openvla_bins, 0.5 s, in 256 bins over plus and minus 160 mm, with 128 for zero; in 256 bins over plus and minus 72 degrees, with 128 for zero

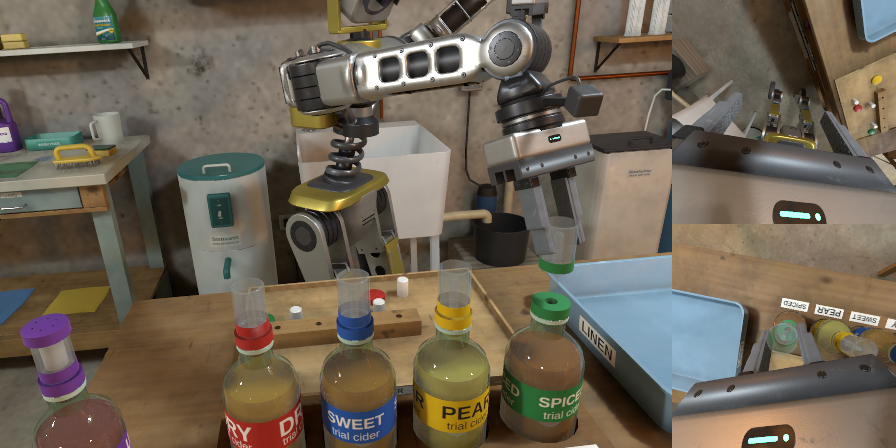R 244 16 560, 24 97 3, -88 23 -42, 35. L 408 -369 1099, 5 92 38, -57 34 -74, 110. Base. Camera 529, -5 -92 -38

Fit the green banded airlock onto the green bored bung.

128 130 129 128 128 128 46 128 128 128 128 128 128 255 128 128 128
